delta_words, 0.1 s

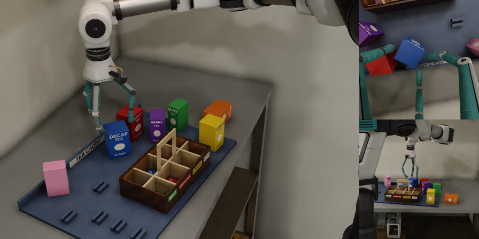R -201 761 1123, 0 100 0, -94 0 -35, 68, tips 0 -68 199, 23 14 199, -23 14 199. Base. Camera 869, 0 55 83, 100 0 0

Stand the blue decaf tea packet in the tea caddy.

R down 16 near 1 close 1t500500500i500500500m500500500 B500500500
